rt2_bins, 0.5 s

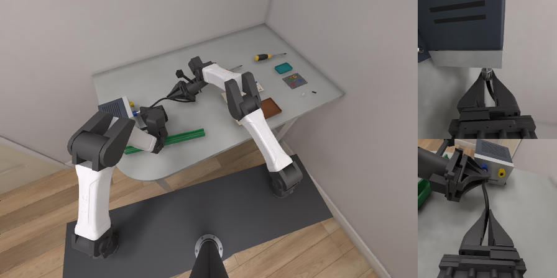R 581 2 86, 0 86 -51, 98 10 16, 7. L 562 136 61, 97 12 -19, 19 6 98, 16. Camera 15 -19 687, 44 -13 -89, -29 -96 0

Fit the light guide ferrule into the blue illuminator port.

0 129 130 128 128 128 128 237 128 128 128 128 128 121 234
